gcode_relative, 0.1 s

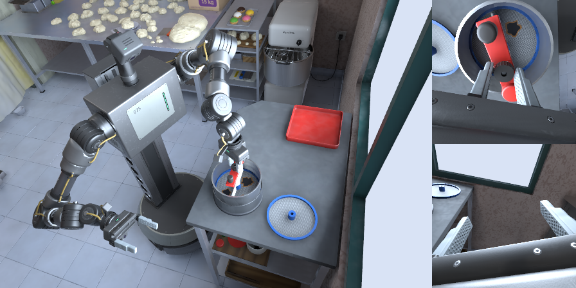R 478 -374 182, 95 29 -7, 30 -86 42, 110. L 549 24 196, 0 0 -100, -99 17 0, 35. Camera 1002 -468 1066, -50 45 -74, 76 64 -11

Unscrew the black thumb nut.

T2 G91 G1 X-0.9 Y0.3 Z-0.9 A0.0 B0.0 C-13.0 S34.5
